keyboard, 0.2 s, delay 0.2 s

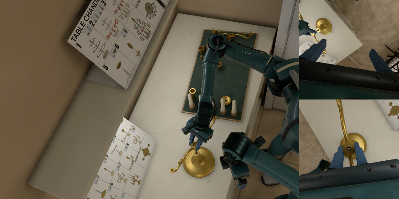R -94 1398 548, -30 89 -35, -75 0 66, 27. L 52 1107 341, 0 100 0, 22 0 -98, 110. Base. Camera 1626, -18 85 49, 98 21 0

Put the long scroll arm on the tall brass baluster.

R> f6 x27
